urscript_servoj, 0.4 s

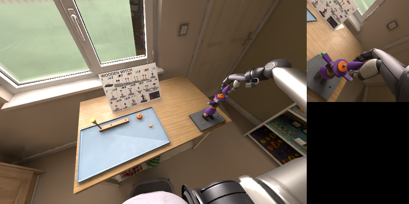R joints 159 72 17 72 -53 -58 -33, 501 -471 278, 0 1 -100, 96 27 1, 23, tips 13 20 105, 20 56 106, 5 55 105, -9 36 47. Torso joints 768. Base. Head -7 49. Camera 128 -13 658, 66 -8 -75, -13 -99 0
servoj([2.7747, 1.2514, 0.3039, 1.2559, -0.9257, -1.0207, -0.5688])
rq_move(182)
set_thumb([0.013, 0.020, 0.105])
set_index([0.020, 0.056, 0.106])
set_middle([0.005, 0.055, 0.105])
set_ring([-0.009, 0.036, 0.047])
set_torso([0.768])
set_base([0.000, 0.000, 0.0000])
set_head([-0.1285, 0.8484])

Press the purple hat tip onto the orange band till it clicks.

servoj([2.7808, 1.2529, 0.3007, 1.2618, -0.9301, -1.0202, -0.5639])
rq_move(229)
set_thumb([0.015, 0.035, 0.101])
set_index([0.019, 0.047, 0.104])
set_middle([0.005, 0.050, 0.103])
